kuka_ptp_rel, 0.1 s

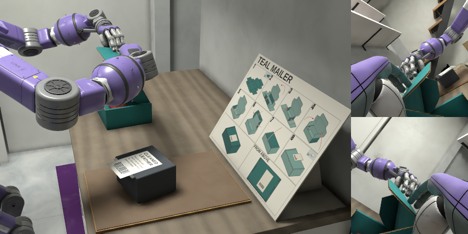R joints 83 65 -55 99 148 -50 -76, 506 -143 193, 15 65 -74, 16 73 67, 71, tips 14 3 124, 21 90 125, 4 89 125, -12 90 122. L joints 81 33 -39 85 122 -69 -64, 528 23 193, -3 -67 -74, 4 74 -67, 67, tips 13 -6 124, 21 -89 125, 4 -87 125, -12 -84 121. Torso joints 377. Base. Camera 30 -1315 633, 44 78 -44, 87 -49 0

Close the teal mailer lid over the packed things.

R: PTP_REL {A1 -3.29, A2 0.09, A3 2.52, A4 1.13, A5 -0.89, A6 -0.32, A7 -0.42}
R: GRIP(67.3)
L: PTP_REL {A1 -1.08, A2 1.00, A3 -0.77, A4 1.18, A5 1.03, A6 0.48, A7 -1.14}
L: GRIP(49.5)
L: SET_thumb({thumb_x 1.1, thumb_y 0.8, thumb_z -0.2})
